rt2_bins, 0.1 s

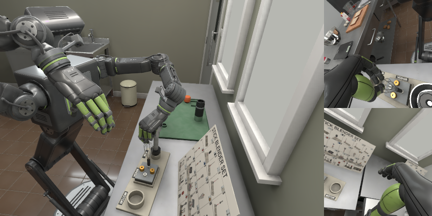R 392 -245 443, 0 0 -100, 100 0 0, 96, tips 15 -12 123, 21 106 124, 4 106 125, -13 107 122, -28 104 102. L 435 -3 209, 0 -1 -100, 61 79 0, 4, tips 15 -38 123, 23 -57 125, 6 -56 124, -10 -40 65, -21 -39 59. Base. Camera 709 -552 721, -32 80 -51, 92 39 3

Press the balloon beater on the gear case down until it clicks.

0 128 128 128 128 128 128 0 128 128 128 128 128 128 128 128 128 128 128 128 128 128 128 128 128 128 128 128 128 234 128 128 128 128 128 128 128 128 128 128 128 128 128 128 128 128 128 128
